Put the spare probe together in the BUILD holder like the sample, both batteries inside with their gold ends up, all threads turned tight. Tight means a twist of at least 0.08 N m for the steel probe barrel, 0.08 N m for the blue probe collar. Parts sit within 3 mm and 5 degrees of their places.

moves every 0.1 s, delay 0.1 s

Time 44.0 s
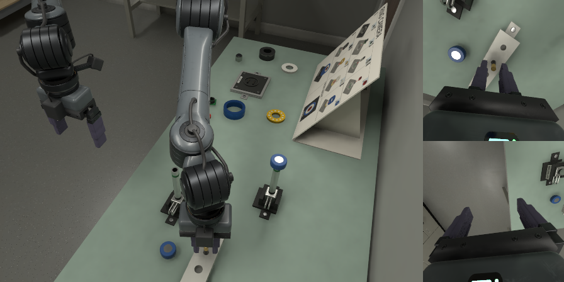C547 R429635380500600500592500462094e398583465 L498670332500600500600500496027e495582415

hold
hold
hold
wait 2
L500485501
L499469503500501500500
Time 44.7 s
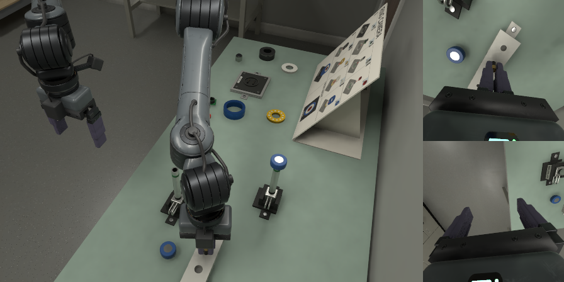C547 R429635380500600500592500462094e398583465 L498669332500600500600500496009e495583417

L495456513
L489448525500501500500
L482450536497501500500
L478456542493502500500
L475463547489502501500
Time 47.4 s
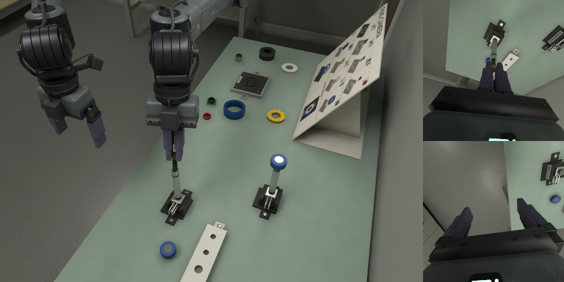C547 R429635380500600500592500462094e398583465 L482635365497597474600500492009e513584462

L500502501502501499500
L501501499505500500500
L500501498509499500500
L500502496509500499500
L500502496509500499500
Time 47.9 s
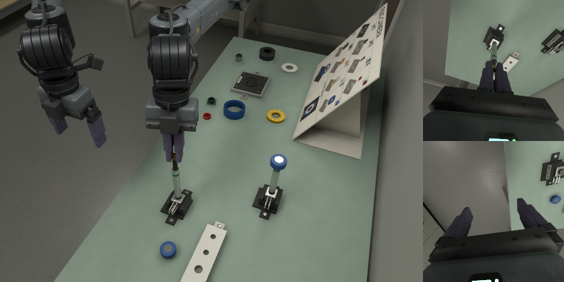C547 R429635380500600500592500462094e398583465 L482636365499599483600500491009e514586455

L499503498509500499500
L500503497508500499500
L500504498507500500500
L500504499506500500500
L499505500
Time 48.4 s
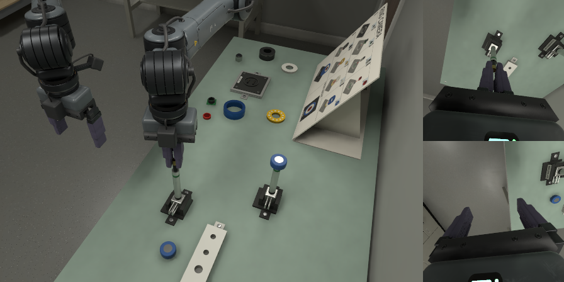C547 R429635380500600500592500462094e398583465 L481638364500600498600500491009e512587447

L500505499
L500505500
L500505500
L500506500
L500506500500500500518
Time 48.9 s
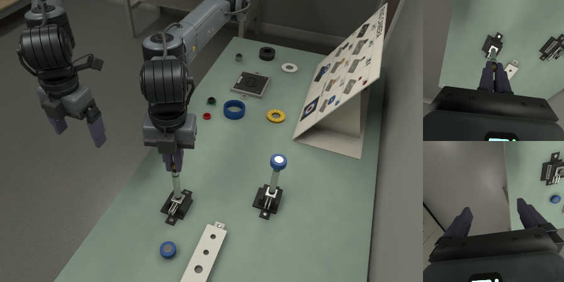C547 R429635380500600500592500462094e398583465 L481641363500600500600500491009e510587447

L500504500
L500502500
L500501500
hold
hold
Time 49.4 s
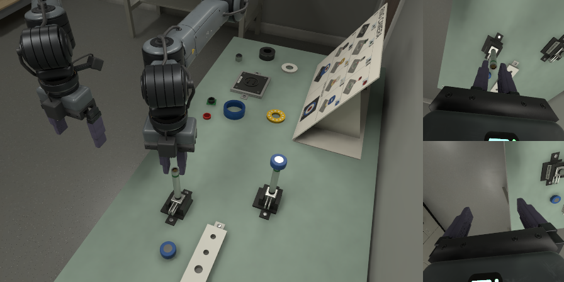C547 R429635380500600500592500462094e398583465 L481643363500600500600500491027e509587447

hold
hold
L500497494500491500528
L498495486500482500500
L496502471500475500500
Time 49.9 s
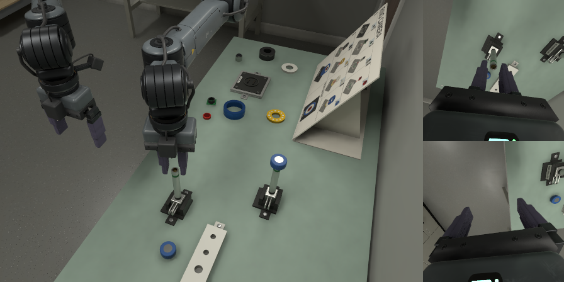C547 R429635381500600500592500462094e398583465 L481642363500600500600500497027e509587446

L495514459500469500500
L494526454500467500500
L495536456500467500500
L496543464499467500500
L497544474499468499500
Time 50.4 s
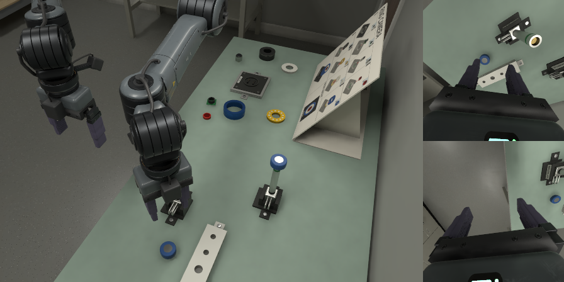C547 R429635380500600500592500462094e398583465 L479653341500600501586500551055e493585426

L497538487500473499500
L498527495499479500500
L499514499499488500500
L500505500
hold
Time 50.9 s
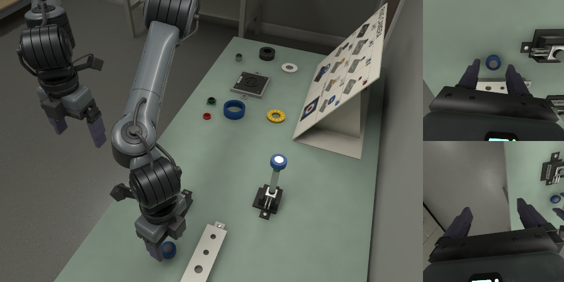C547 R429635381500600500592500462094e398583465 L477670334500600501555500584055e480578412

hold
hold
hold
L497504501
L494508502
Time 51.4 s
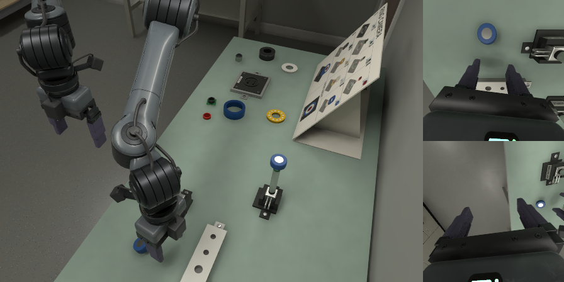C547 R429635380500600500592500462094e398583465 L477670334500600500555500584055e480578413

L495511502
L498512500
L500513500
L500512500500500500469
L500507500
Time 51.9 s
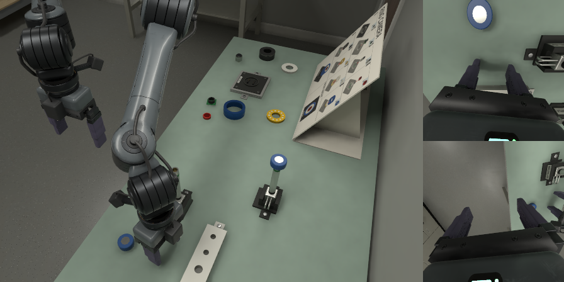C547 R429635380500600500592500462094e398583465 L476677335500600500555500584055e480576409

L500503500
hold
hold
hold
hold
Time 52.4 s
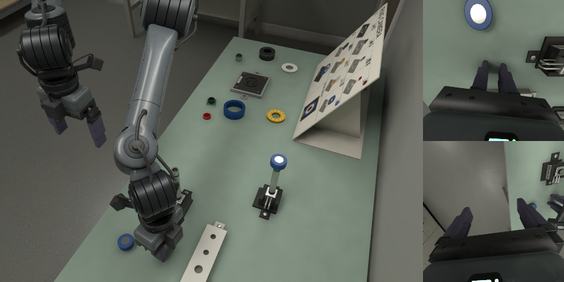C547 R429635380500600500592500462094e398583465 L476678335500600500555500584024e480576409

L500500500
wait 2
L491492502500503500531
L479485505500507500500
L464484508500510500500
L456485510500511500500
L461489509500510500500
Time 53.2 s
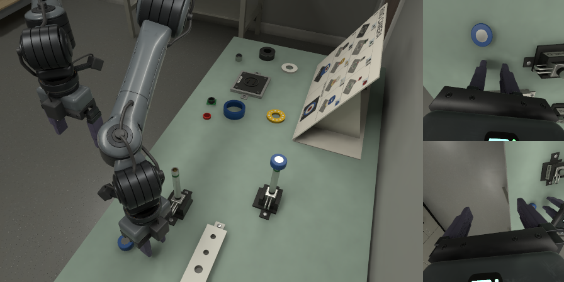C547 R429635381500600500592500462094e398583465 L467673337500600500562500578038e476577413

L473495506500508500500
L487498503
L496499501
hold
hold
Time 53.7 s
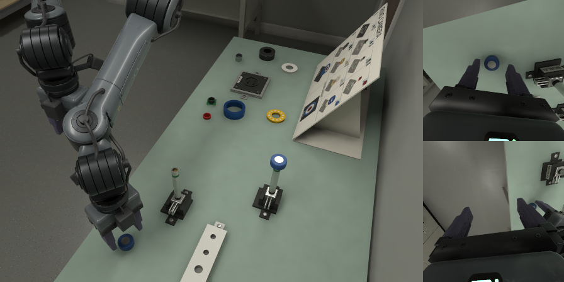C547 R429635380500600500592500462094e398583465 L454670340500600500571500571055e472576415

L500508498
L500515496
L500517497
L500516499500501500469
L500511500
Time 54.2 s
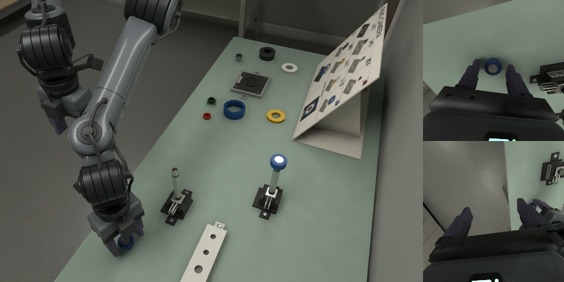C547 R429635380500600500592500462094e398583465 L454677339500600500571499570055e472574410

L500505500
L500501500
hold
hold
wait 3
L500492500
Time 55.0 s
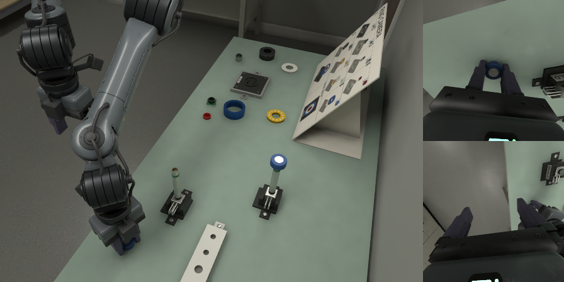C547 R429635380500600500592500462094e398583465 L454678339500600500571500570034e473574409

L500483500
L501475501
L503467502500498500500e506511520
L506462506500487500500e511512520
L510460509500475500500e511509515
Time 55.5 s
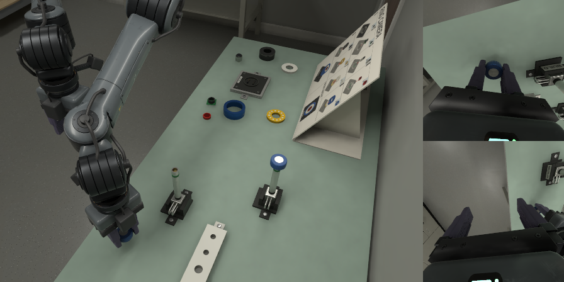C547 R429635380500600500592500462094e398583465 L455665339500600500568500573034e475579419

L513461512501464500500
L517464515501456500500e523508502
L521468518501452499500e546512499
L525473522501451499500e566511498
L529481526501452500500e569507504
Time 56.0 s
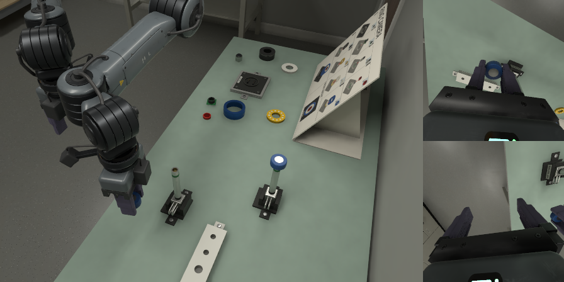C547 R429635380500600500592500462094e398583465 L464645348500600499499501600034e494584421

L531487529501452501500e560505514
L529493528501451501500e544503523
L526498524501452500500e529502527
L520500517501460499500e516502525
L514501511500470499500e507501520
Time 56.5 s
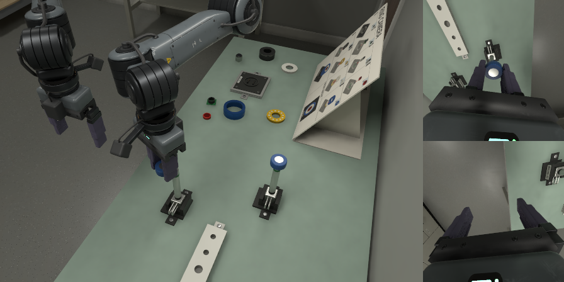C547 R429635381500600500592500462094e398583465 L478640361500600500425500567034e515585430

L507501505500483500500e502501511
hold
L500500500
hold
L500501500
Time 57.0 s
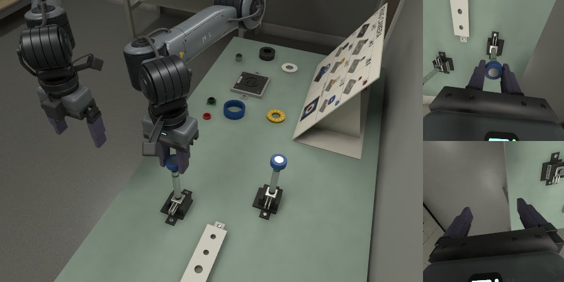C547 R429635380500600500592500462094e398583465 L482640364500600500410500543034e517586435

L500504500
L500506499
L500507500e490502508
L499506500e490502509
L500504500499499500500
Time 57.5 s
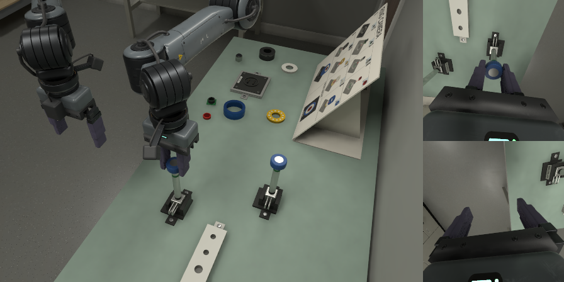C547 R429635380500600500592500462094e398583465 L481643364500600501410500543034e512587438

hold
hold
hold
L500501500500525500500
L500501500500550500500
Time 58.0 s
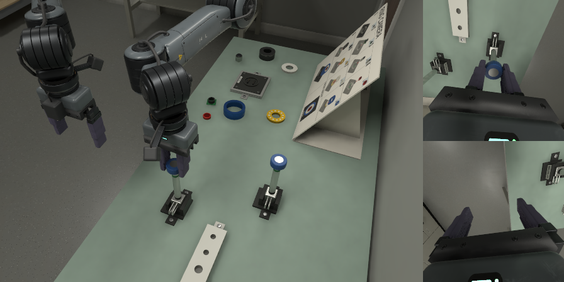C547 R429635380500600500592500462094e398583465 L481643364500600500412500547034e512587439

L500501500499557500500
L500501500499558500500
L500501500500559500500
L500501500500558500500
L500501501500558500500
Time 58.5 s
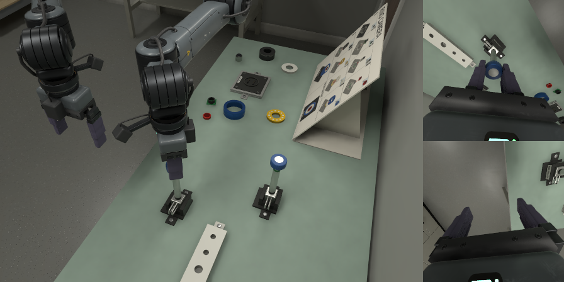C547 R429635380500600500592500462094e398583465 L481643363500600500501500600034e510587446

L500501501500558501500
L501501500500559501500
L500501500500559500500
L500501501500558500500
L500501501500558500500
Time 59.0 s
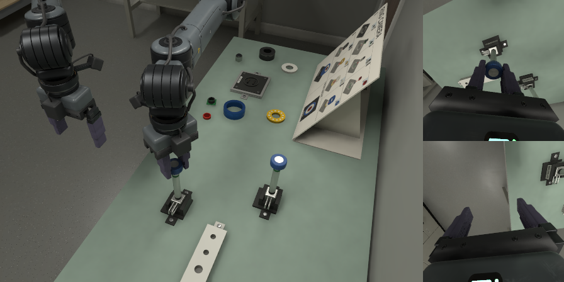C547 R429635380500600500592500462094e398583465 L481643363500600500591500542034e506587451

L500501501500557500500
L501501500500557500500
L500501500500558500500
L501501500500558500500
L501501500500557500500
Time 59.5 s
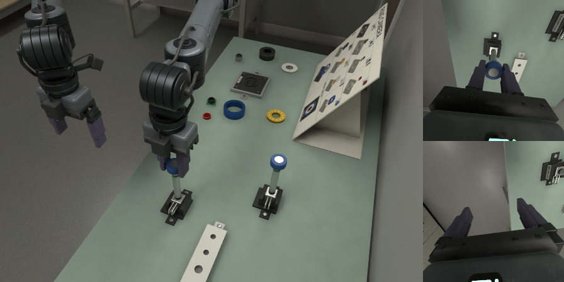C547 R429635380500600500592500462094e398583465 L481643364500600500578500437034e502587451

L500501500500557500500
L500501500500558499500
L500501500500558500500
L501501500500558500500
L501501500500558499500
